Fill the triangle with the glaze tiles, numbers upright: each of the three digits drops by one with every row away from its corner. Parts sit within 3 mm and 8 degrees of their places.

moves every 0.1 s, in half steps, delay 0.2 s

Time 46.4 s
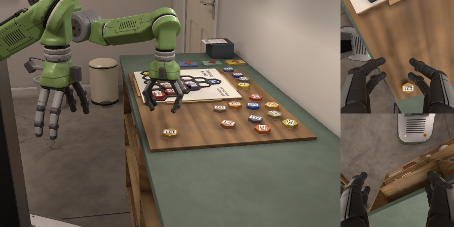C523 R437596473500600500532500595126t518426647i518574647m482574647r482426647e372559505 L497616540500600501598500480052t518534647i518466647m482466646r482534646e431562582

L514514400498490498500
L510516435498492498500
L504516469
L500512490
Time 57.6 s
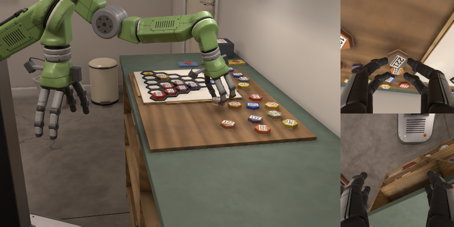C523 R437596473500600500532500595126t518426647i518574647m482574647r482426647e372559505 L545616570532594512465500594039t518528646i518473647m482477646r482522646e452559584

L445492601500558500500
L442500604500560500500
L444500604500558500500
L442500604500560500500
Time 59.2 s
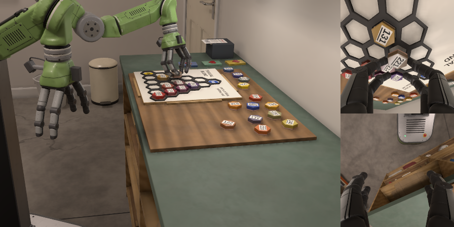C523 R437596473500600500532500595126t518426647i518574647m482574647r482426647e372559505 L511616631522594474576500564039t518527646i518473647m482478646r482522646e428570615

hold
hold
L498498498
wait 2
L498498498
L497498496
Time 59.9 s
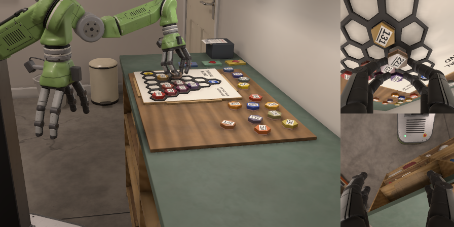C523 R437596473500600500532500595126t518426647i518574647m482574647r482426647e372559505 L511616631522594474576500564039t518527646i518473647m482478646r482522646e428570615

hold
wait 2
L500508498
L500518498500502500500t500497500i500505499
L498518498t500499500i500502500
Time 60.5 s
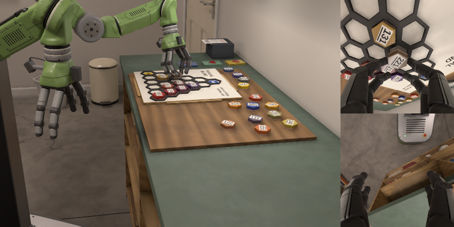C523 R437596473500600500532500595126t518426647i518574647m482574647r482426647e372559505 L511616631522594474576500564039t518527646i518473647m482478646r482522646e428570615

L498510500t500501500i500499500m500499500r500501500
Lt500501500i500498500m500498500r500502500
L498500498t500502500i500498500m500497500r500503500
Lt500503500i500497500m500497500r500503500
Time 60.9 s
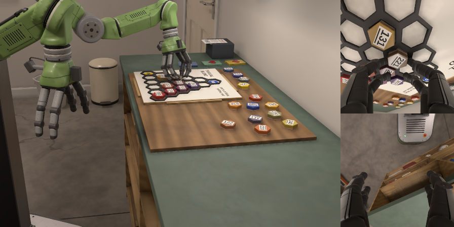C523 R437596473500600500532500595126t518426647i518574647m482574647r482426647e372559505 L511620631521594474577500564040t518528647i518472647m482478646r482522646e428571615

Lt500503500i500497500m500496500r500504500
Lm500494501r500506501
L498496500m500494501r500506501
L498486500t500502500i500497500m500493501r500507501
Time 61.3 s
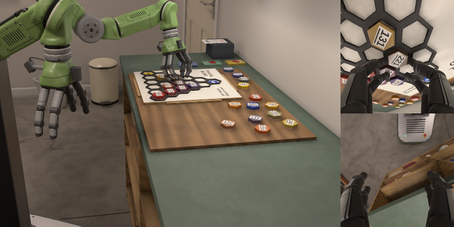C523 R437596473500600500532500595126t518426647i518574647m482574647r482426647e372559505 L511620630521594474577500564046t518531647i518470647m482475646r482525646e428571615

L498472500m500495500r500505500
L496458499
L498450498
L498454498m500499500r500501500
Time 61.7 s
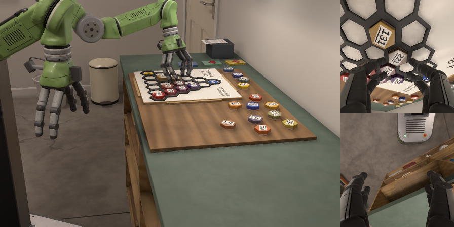C523 R437596473500600500532500595126t518426647i518574647m482574647r482426647e372559505 L511618631521594474577500564050t518533647i518467647m482468647r482532647e428570615

L498466500
L498482500
hold
hold
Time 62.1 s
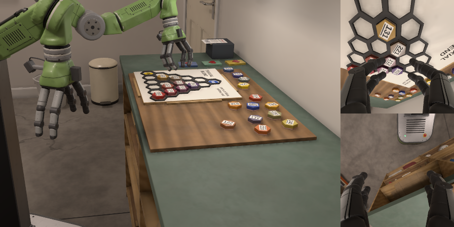C523 R437596473500600500532500595126t518426647i518574647m482574647r482426647e372559505 L511609630522594474577500564051t518534647i518466647m482466647r482534646e429568616

B500501499
B506504490
B516509474
L502500500 B528515457
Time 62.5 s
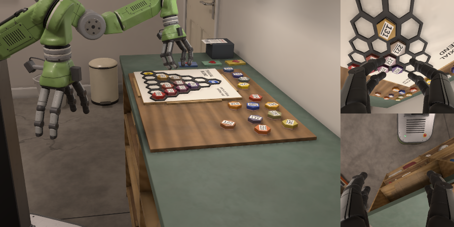C523 R437596473500600500532500595126t518426647i518574647m482574647r482426647e372559505 L511608630521594474577500564051t518534647i518466647m482466647r482534647e430568616

B536520444
B542522436
B542522435
B539520440
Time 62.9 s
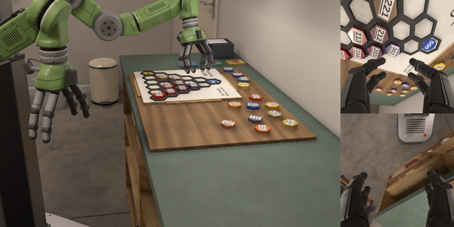C523 R438596466500600500545500589126t518426647i518574647m482574647r482426647e377559506 L532608612518594471585500553051t518534647i518466647m482466647r482534647e447568610

L491494498500500498500 B531516451
L487490498 B521511466
B509505484
hold
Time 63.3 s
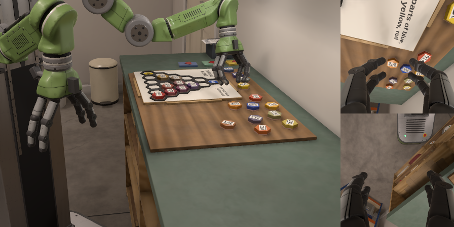C523 R441596458499600500558500582126t518426647i518574647m482574647r482426647e386559507 L556609588513594469592501539051t518534647i518466647m482466647r482534647e472568597

hold
hold
hold
hold
